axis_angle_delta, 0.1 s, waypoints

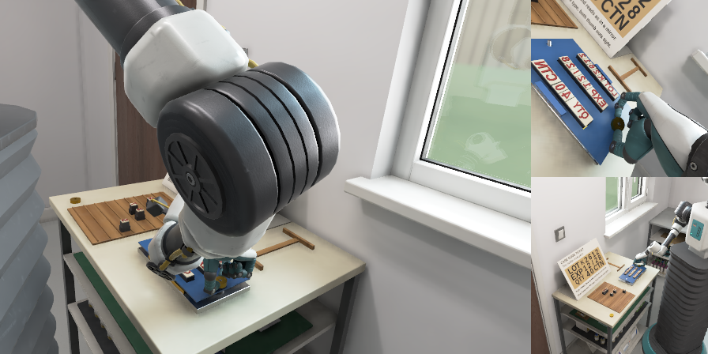R 140 -428 26, -1 0 -100, 72 -70 0, 9, tips 17 29 106, 29 63 108, 6 44 67, -10 40 59, -21 40 54. Base. Camera -436 -324 458, 91 -26 -33, -24 -97 11

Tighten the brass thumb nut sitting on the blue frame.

position: 0.1 0.1 -0.1; rotation: 0.01 0.00 -1.00 5.7; gripper: 0.0; thumb: 0.1 1.5 -0.6; index: -0.8 -1.6 -1.0; middle: 0.0 0.0 -0.4; ring: 0.0 0.1 -0.1; little: 0.0 0.1 -0.2
base: 0.0 0.0 0.0
